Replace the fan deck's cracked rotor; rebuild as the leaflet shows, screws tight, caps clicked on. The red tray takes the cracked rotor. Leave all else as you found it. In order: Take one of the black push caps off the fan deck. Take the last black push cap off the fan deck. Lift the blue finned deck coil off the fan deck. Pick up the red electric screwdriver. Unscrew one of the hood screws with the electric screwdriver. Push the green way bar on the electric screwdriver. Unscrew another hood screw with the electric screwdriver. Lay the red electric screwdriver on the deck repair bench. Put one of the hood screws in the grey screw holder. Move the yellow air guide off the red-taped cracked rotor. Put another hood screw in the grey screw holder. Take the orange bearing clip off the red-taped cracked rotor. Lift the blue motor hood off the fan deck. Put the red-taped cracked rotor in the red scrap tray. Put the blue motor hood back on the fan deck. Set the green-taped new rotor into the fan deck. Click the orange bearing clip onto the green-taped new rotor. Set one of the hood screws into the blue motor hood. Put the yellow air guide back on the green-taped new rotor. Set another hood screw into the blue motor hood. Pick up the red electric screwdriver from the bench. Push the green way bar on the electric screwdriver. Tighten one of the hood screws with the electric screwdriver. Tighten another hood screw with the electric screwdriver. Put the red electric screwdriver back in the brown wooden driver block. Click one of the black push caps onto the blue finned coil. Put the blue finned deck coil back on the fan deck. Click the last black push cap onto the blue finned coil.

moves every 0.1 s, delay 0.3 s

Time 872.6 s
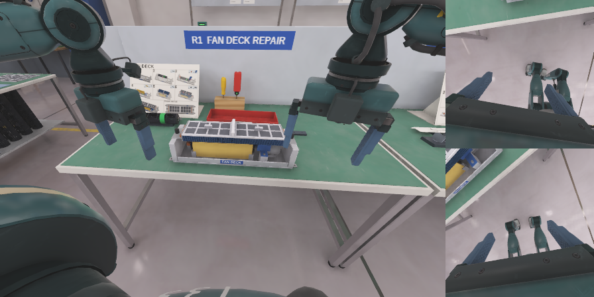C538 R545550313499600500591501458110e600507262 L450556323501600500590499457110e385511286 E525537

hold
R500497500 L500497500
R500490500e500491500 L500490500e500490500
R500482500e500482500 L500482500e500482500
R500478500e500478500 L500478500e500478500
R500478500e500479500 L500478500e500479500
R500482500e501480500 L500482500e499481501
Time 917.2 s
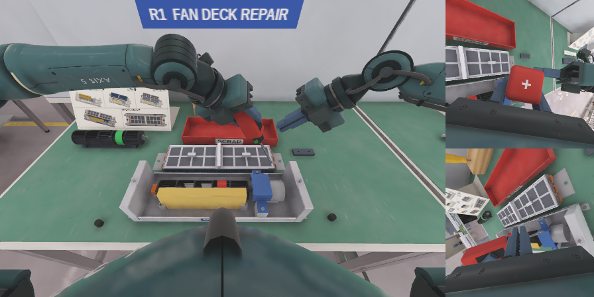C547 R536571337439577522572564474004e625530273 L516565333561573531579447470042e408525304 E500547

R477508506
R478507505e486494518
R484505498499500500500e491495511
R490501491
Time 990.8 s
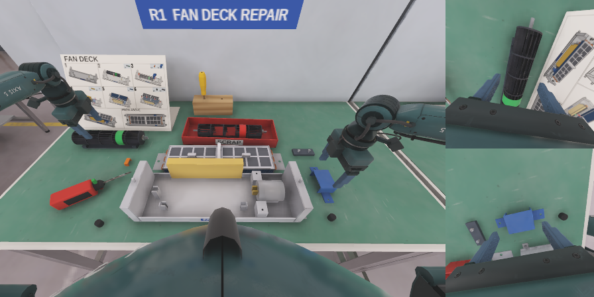C547 R581607325500600501500501400090e628533268 L379604370500599513500487599078e386540288 E500547

hold
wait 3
R500503500 L501502500
R500506500 L502504500501500501500
R501510500499500500500 L504508500501501501500
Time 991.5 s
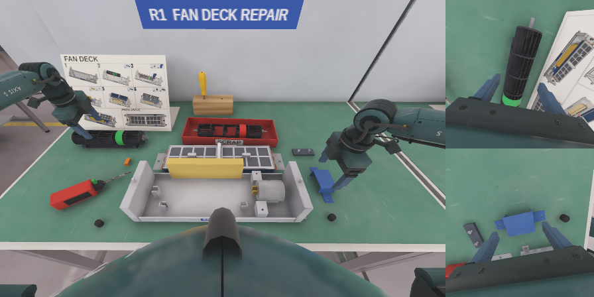C547 R581608325500600501500501400090e628533268 L379604370500599513500487599078e386540288 E500547

R501515500 L504513500
R501520500 L502519501
R500522500500500499500 L500522503
R500518500 L500522504
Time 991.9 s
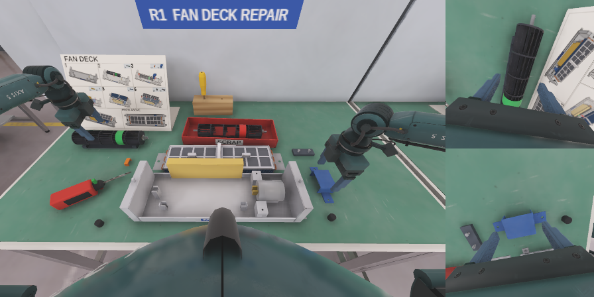C547 R582612325500600500500500400090e627534270 L380607370500599514501486599078e386541288 E500547

R500512500500500500460 L500521503
R500506500500500500460 L500517502
R500502500500500500460 L500511502
R501500500500500500460 L500505501
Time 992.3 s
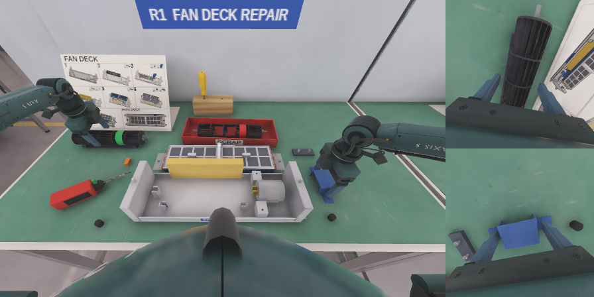C547 R581621325500600499500499400083e626537272 L380618371500599514501486599078e388546290 E500547

R501500499500500500460
R500500500500500500490 L500500500
R500500500500500500490 L500500500500500500460
R500500500500500500490 L500500500500500500460
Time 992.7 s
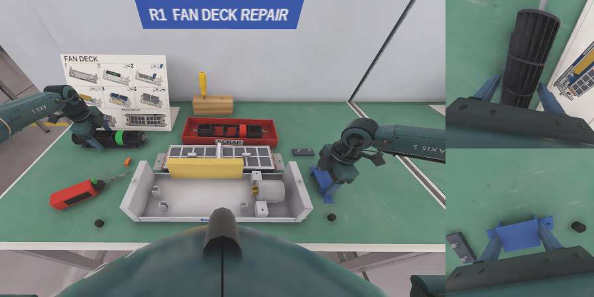C547 R582621325500600499500499400068e626537272 L380620372500599514501486599078e390547291 E500547

L500500500500500500460
L500500500500500500460
L500500500500500500490
L500500500500500500490
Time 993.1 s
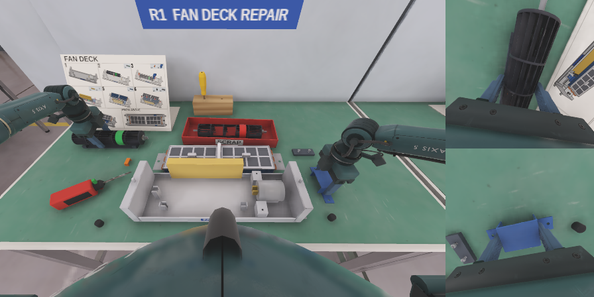C547 R582621325500600499500499400068e626537272 L380620372500599514501486599057e390547291 E500547

L500500500500500500490
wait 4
L500496500
L500491500
L500483500
L501476499
L505469496
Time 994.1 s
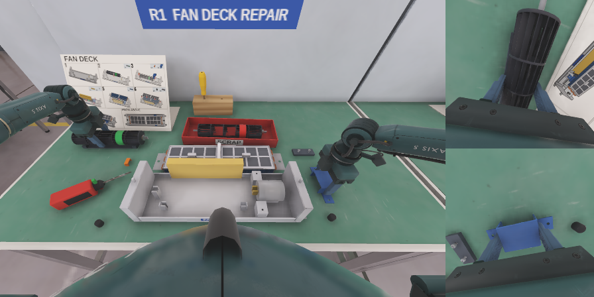C547 R582621325500600499500499400068e626537272 L380618372500599514501486599056e389546291 E500547

L512466493
L525471486501500500500
L536479478
L542486474501500499500
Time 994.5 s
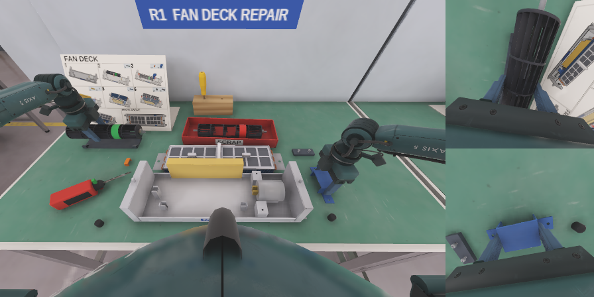C547 R582621325500600499500499400068e626537272 L382607371500599514501486599056e385541288 E500547

L544491473501500499500
L544492473
L545493473501500499500e494495490
L545493473e497495495
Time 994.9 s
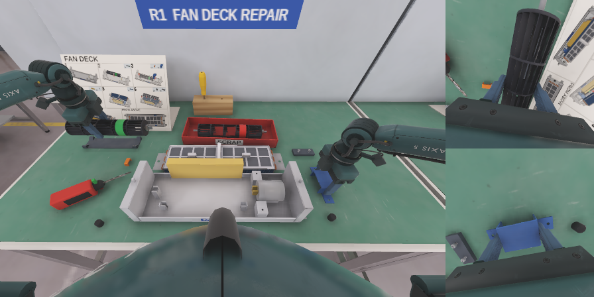C547 R582621325500600499500499400068e626537272 L397599362499599517501483599056e378537279 E500547

L545493473e499494498
L544492473500501499500
L545492473501501499500
L545493473501500500500
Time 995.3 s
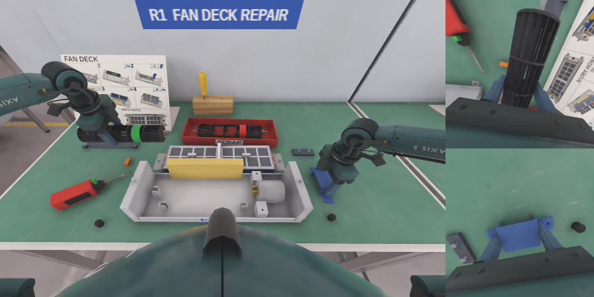C547 R582621325500600499500499400068e626537272 L417596350499598519501481598056e377535276 E500547

L544493473
L544492473501500499500
L545492473
L544493473
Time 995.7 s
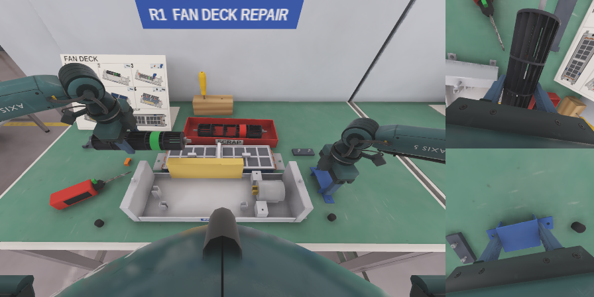C547 R582621325500600499500499400068e626537272 L436592338499598521501479598056e379534279 E500547

L544493473501500500500e521491524
L544493473
R500500500 L543494474
L540501476
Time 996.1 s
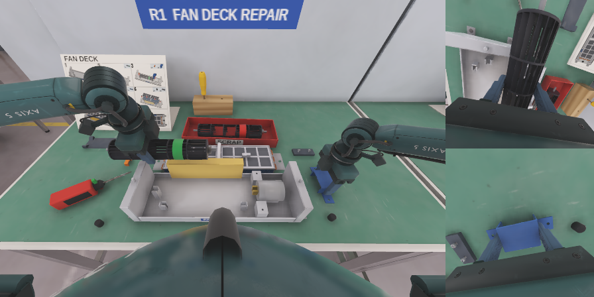C547 R582621325501600499500499400068e626537272 L455589326499597523501477597056e386531288 E500547

L535511478501500499500
L523526485
L513537492
L505538497
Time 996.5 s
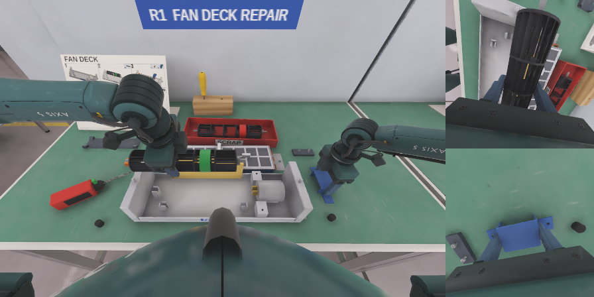C547 R582621325500600499500499400068e626537272 L473588316499597524501476597056e400530300 E500547

L502533499e503515502
L500523500
L500513501
L500506500
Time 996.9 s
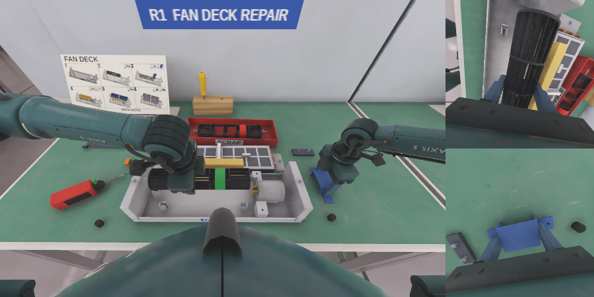C547 R582621325500600499500499400068e626537272 L479605312500597525500475597056e404539303 E500547

hold
hold
hold
hold
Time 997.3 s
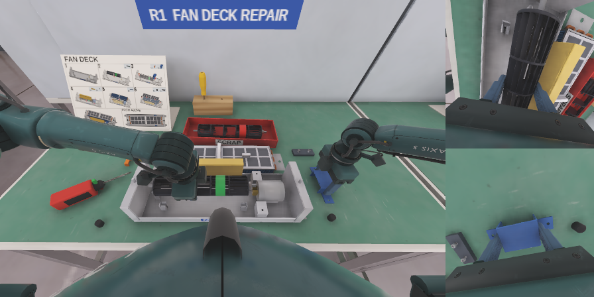C547 R582621325500600499500499400068e626537272 L479609312500597525501475597056e405541303 E500547

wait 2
L500499501501500500500
L501499501502500500500
L503500500503501500500
L503502500503501500500
L502506500502500500500
L501510500
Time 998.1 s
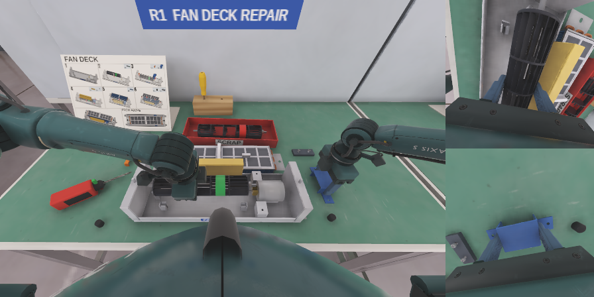C547 R582621325500600499500499400068e626537272 L479609312500596527501473596056e405541303 E500547

L500511500
L500511499
L500509500
L500507500
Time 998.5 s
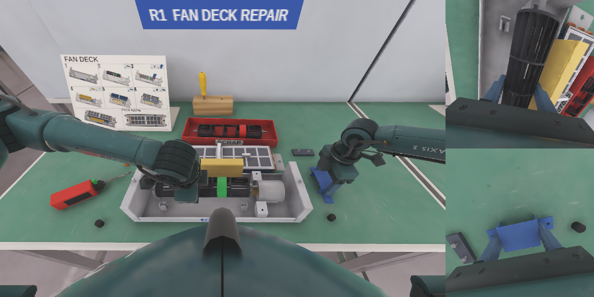C547 R582621325500600499500499400068e626537272 L480612312500596530501470596056e406543304 E500547

L500504500
hold
hold
R500494500 L500500500
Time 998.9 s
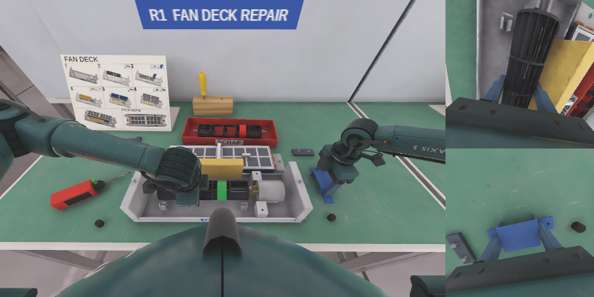C547 R582621325500600499500499400068e626537272 L480615312500595530501470595056e407545304 E500547

R499487500 L500500500500500500515
R498477499
R496468499
R491459498
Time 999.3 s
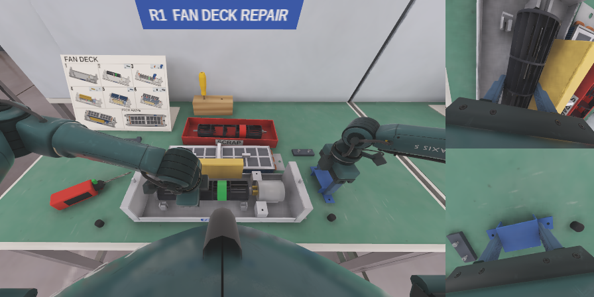C547 R582618325500600499500499400068e627536271 L480615312500595530501470595060e407545304 E500547

R486455497
R477457495e496483505
R469462493e492483512
R461470491e489487518
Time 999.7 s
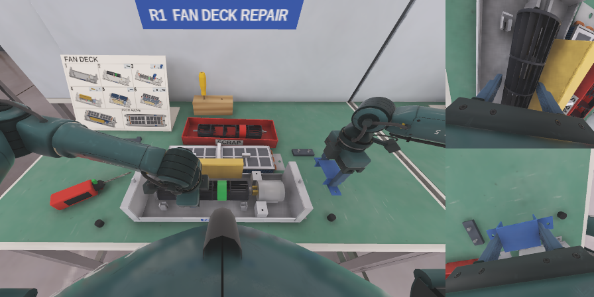C547 R578601324501600500500500400068e627532269 L480615312500595530501470595071e407545304 E500547

R455478489e484486524 L500499500
R451488489e479487529 L499497499
R449495489500500501500e475489531 L499493498
R450501489e473491531 L500486496
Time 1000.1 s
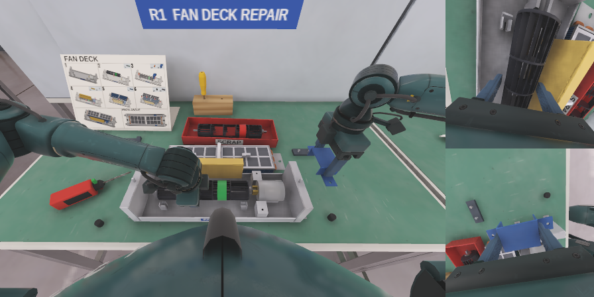C547 R562588319501600499501499400068e622525277 L480615312500595530501470595071e407545304 E500547

R451506489 L501480493
R453514489 L500474492
R458522491 L498471491
R471527494501500501500 L493471495499500501500
